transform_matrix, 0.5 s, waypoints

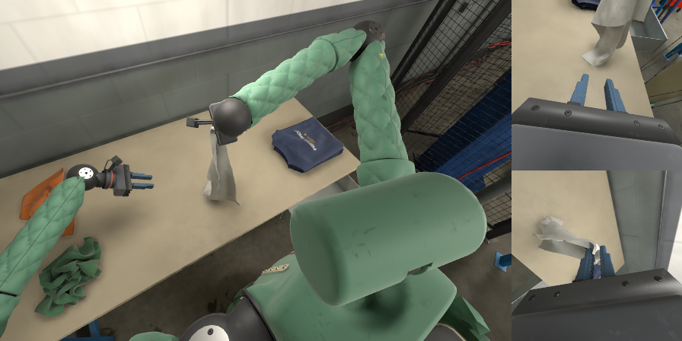R 591 -33 1288, 63 -11 -77, 76 -13 64, 13. L 698 217 1025, -17 -81 -57, -98 21 -2, 30. Base. Camera 113 201 1828, 43 -38 -82, -56 -83 9
right matrix: 0.174 0.758 0.628 0.591 0.985 -0.132 -0.113 -0.033 -0.003 0.638 -0.770 1.288; gripper: 0.013
left matrix: -0.136 -0.977 -0.166 0.698 -0.553 0.213 -0.805 0.217 0.822 -0.018 -0.569 1.025; gripper: 0.030
base: 0.000 0.000 0.000

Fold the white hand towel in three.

right matrix: 0.174 0.757 0.630 0.591 0.985 -0.131 -0.116 -0.033 -0.005 0.640 -0.768 1.288; gripper: 0.006
left matrix: -0.136 -0.977 -0.165 0.698 -0.553 0.213 -0.805 0.218 0.822 -0.018 -0.569 1.025
